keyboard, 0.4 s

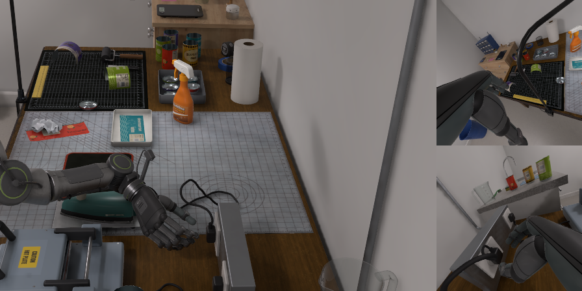R -16 1028 1397, 85 52 6, 7 1 -100, 47, tips 17 23 148, 25 89 149, 5 88 149, -15 83 145, -33 87 130. L -792 656 2286, 0 100 0, -64 0 -77, 114, tips 18 13 147, 25 -124 148, 5 -124 149, -15 -125 145, -33 -123 122. Camera 1892, 3 49 87, 100 -5 0

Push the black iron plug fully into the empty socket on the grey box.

R> a37 r37 s3 z13 thumb 1 -4 1 index 0 3 0 middle 0 4 0 ring 0 9 0 little 1 5 0
